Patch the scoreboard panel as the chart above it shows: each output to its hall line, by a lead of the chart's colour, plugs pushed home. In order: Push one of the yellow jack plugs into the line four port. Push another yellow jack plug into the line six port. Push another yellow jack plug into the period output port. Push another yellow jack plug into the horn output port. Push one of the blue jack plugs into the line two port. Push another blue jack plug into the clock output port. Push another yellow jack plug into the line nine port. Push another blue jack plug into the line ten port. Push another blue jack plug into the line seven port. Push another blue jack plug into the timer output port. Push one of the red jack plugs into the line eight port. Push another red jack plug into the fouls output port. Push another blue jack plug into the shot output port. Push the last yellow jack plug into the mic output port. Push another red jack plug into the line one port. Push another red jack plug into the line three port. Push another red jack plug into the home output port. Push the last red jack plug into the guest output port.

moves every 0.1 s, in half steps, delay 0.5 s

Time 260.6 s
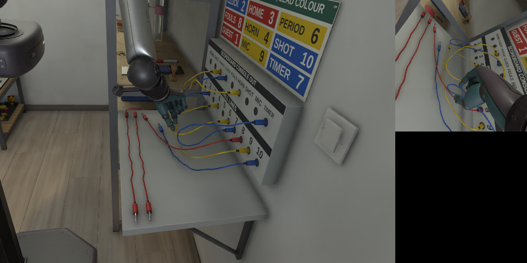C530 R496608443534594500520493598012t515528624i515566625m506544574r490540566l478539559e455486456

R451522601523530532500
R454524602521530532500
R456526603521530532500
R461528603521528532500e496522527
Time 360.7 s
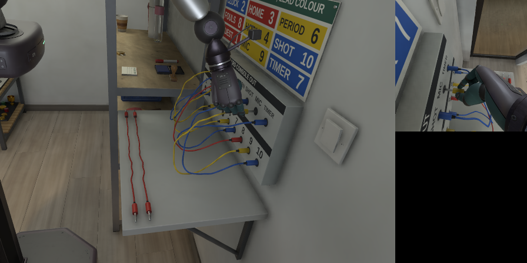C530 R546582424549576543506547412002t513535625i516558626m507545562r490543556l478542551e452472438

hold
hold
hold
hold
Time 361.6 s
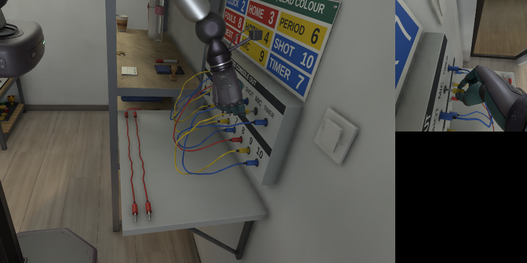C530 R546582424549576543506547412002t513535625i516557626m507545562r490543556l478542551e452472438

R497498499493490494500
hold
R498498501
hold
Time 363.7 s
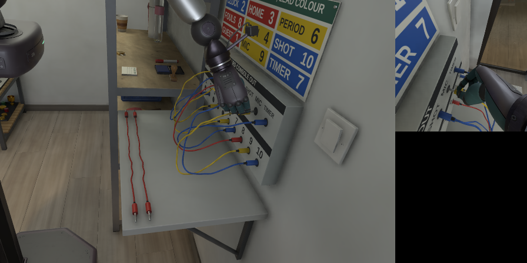C530 R548580424548576543523536410000t513540623i517552624m507544566r490542559l479541553e451472440

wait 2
Rr500500501
R500504504t502500500i500500499m500500501r500500502l501500501
Rt502493501i499508500m500500503l500500502
Rt502488501i498513501m500500504r500499503
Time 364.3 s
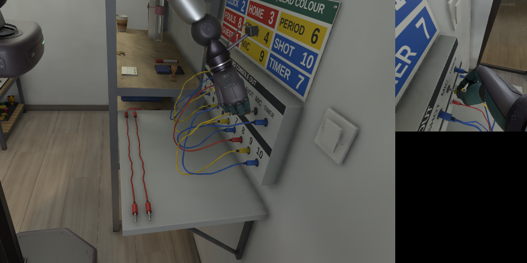C530 R549581424548576543523536410000t513540623i517552624m507544570r490541562l479539556e452472440

Rt500488501i498513501m500500502r500500502l500500502
Rt499491501i498510501m500500502r500500502
Rt500497500i500503500
Rl500500501
Ri500499500
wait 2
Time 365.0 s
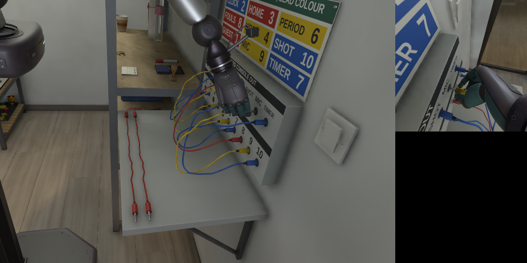C530 R549581425548576543524536410012t515528624i515566625m507544574r490540565l478539559e452473440

hold
R497500499
R496502500
R493504498
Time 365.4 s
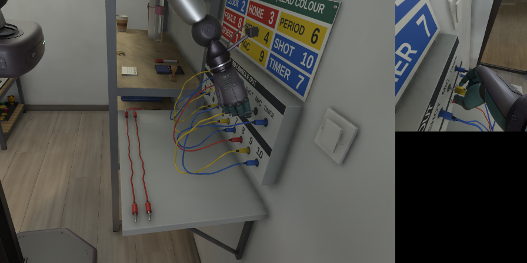C530 R549581425548576543523536410013t515527624i515567625m507544575r490541566l478539560e452472440

R491506499
R491506499
hold
R496502500
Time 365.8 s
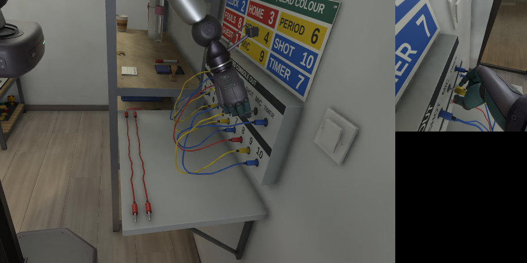C530 R549581425548576543523536410013t515527624i515567625m507544575r490541566l478539560e452473440

hold
hold
hold
Rt500503500i500495500
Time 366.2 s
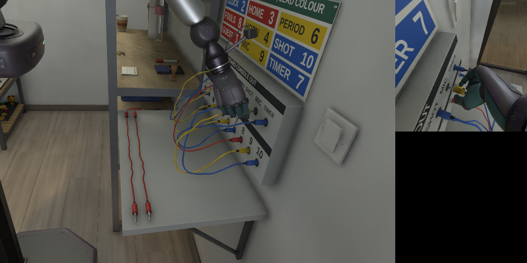C530 R548582425548576543524536410013t515527624i515567625m507544575r490541566l478539560e452473440

hold
Rt500503500i501495500
Rt500503500i501495500
Ri501495500
R497498499t499503500i500495500
Rt500503501i499500500
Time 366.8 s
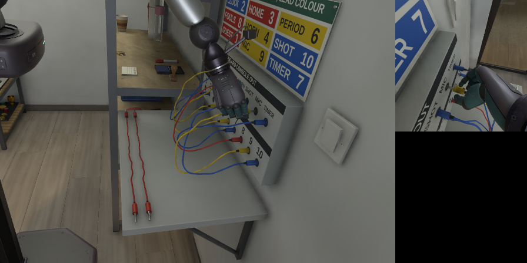C530 R547583425548576543523536410008t515530624i515563625m507544575r490541566l478539560e452473440

Rt501510497i502488496m500500498r500500499l501500499
Rt503522491i505476489m500500497r500500497l501500497
Rt504531485i507467482m500500497
Rt503530486m500500497r500500497l501500497
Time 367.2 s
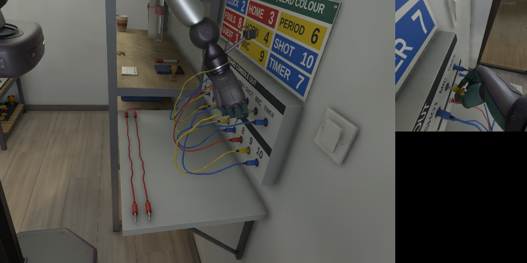C530 R547583425548576543523536410005t515532624i516559626m507544575r490541566l478539560e452473440

Rt503530486m500500497r500500497l500500498
Rm500500497l500500498
Ri507468483m500500497r499500497l500500498
hold
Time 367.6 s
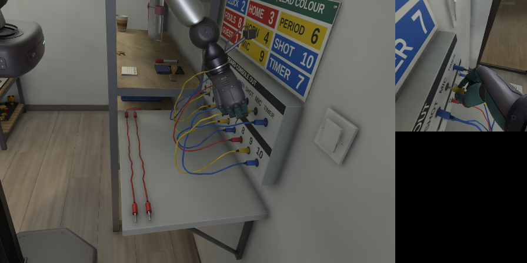C530 R547583425548576543523536410001t516534624i516557625m507544572r490540563l479539557e452473441

Rm500500497r500501497l500501498
hold
Rm500500497r500501498l500501498
hold
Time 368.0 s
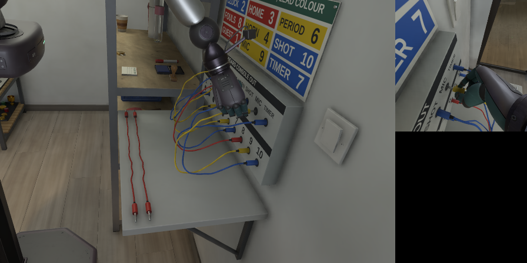C530 R547583425548576543523536410001t516534624i516557625m507544568r490540560l479540554e452473441

Rm500501497r499501499l500501499
hold
hold
R500498500r500501499
R505498502
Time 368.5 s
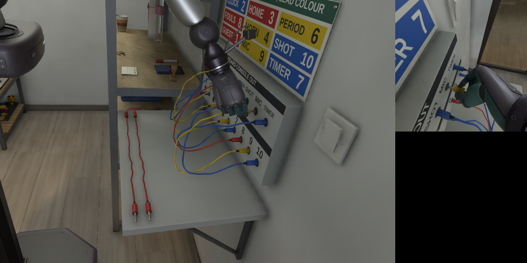C530 R547583425548576543523536410001t516534623i516557625m507544564r490541557l478541552e452473441

R510496503
R512496504
R513496506
R510498505
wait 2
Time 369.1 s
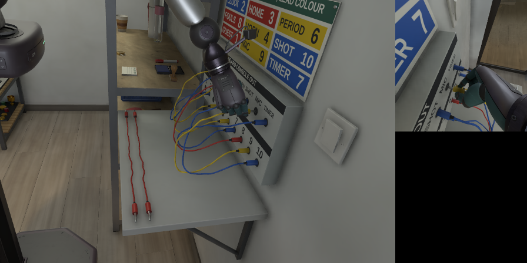C530 R548583425548577543523536410002t515535623i516558625m507545563r490543556l478542551e452473441

R503498503
hold
hold
hold
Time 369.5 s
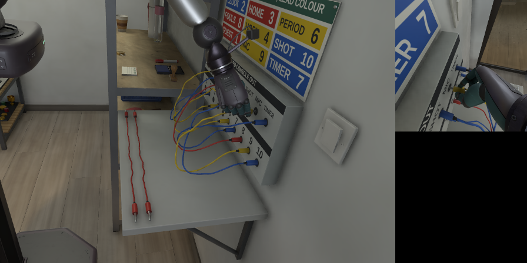C530 R550583425548577543523536410002t515535623i516558625m507545563r490543556l478542551e453474441

hold
R500498500t502517494i504481492
R497498499t500502500i500498500
R493496498t500498500i499502500
R487496499t499496500i497503500
R470498495t500495500i499505499m500500502r500499502l500500501
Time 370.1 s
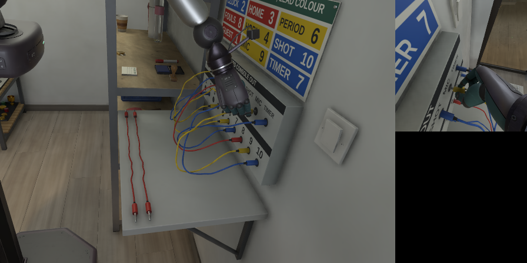C530 R550583425548577543523536410002t515535623i516558625m507545563r490543556l478542551e453474441

R459498488i499505499m500499505r500499504
R464498490t500498500m500497506l501498505
R478498494i500501500m499500505r500499506l500499503
Rm499501504l501497504
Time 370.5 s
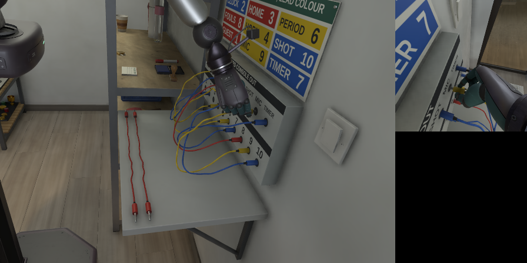C530 R549582425548576543523536410006t515532624i516561626m507545563r490543556l478542551e452473441

Rm500501504r500499505l501498503
Rt500500501m500500502r500500502l501499503
Rm500500502r500500502
Rt500504500i500496500m500500503l500501502
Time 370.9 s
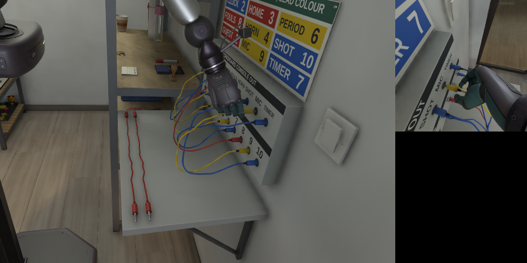C530 R544582424548576543524536410011t515529624i515566625m507543569r490541561l478540555e450471441

Rt500505500
Rt500505500i500495500
Rt500504500i500495500
Rt500504500i500495500
Rt500505500i501495500
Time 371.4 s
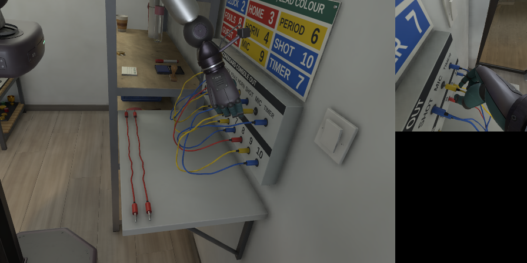C530 R544582424548576543524536410011t515529625i515565625m506544572r490540566l479539559e450471441

Ri501495500
Rt500505500i500499500
Rt500503499i500496499
Rt501510496i502489496m500500498r500500498l500500498
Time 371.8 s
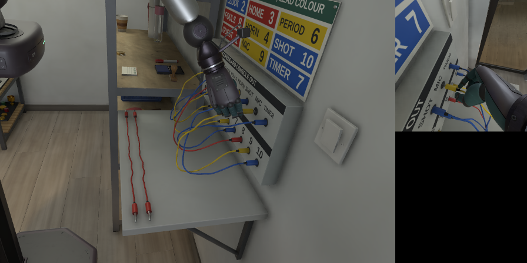C530 R544582424548576543523536410002t515534624i516559626m506544575r490540566l479539560e450471441

Rt502516494i503482493m500500497r500500497l501500497
Rt502518493i504480492m500500497
R502498499m500500497r500500497l501501497
R510498503m500500497r500500497
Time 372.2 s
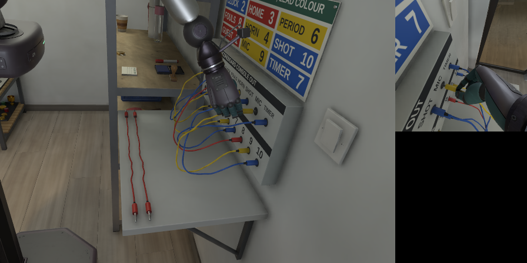C530 R544582424548576543523536410000t515538625i516557626m506544575r490540566l479539560e450471441

R517496506m500500497l500500498
R523496510m500500497r500500497l500500498
R531494514
R536496516m500500497r500501497l500501498
